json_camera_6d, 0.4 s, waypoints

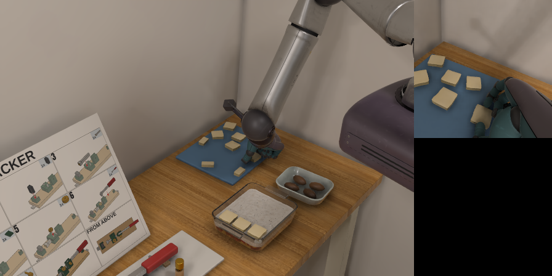R 124 51 1609, -28 66 69, 65 -40 64, 15, tips 17 24 106, 17 66 108, 6 43 68, -10 41 61, -22 40 55. Camera 935, 3 -83 -55
{"arm": {"position": [0.124, 0.051, 1.609], "rotation": [-0.703, -0.633, 0.325, 0.655, -0.398, 0.643], "gripper": 0.015, "thumb": [0.017, 0.024, 0.106], "index": [0.017, 0.066, 0.108], "middle": [0.006, 0.043, 0.068], "ring": [-0.010, 0.041, 0.061], "little": [-0.022, 0.040, 0.055]}}

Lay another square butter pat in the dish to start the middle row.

{"arm": {"position": [0.122, 0.022, 1.573], "rotation": [-0.706, -0.634, 0.316, 0.648, -0.398, 0.649], "gripper": 0.013, "thumb": [0.017, 0.026, 0.106], "index": [0.017, 0.064, 0.107], "middle": [0.006, 0.043, 0.068], "ring": [-0.010, 0.041, 0.061], "little": [-0.021, 0.040, 0.055]}}
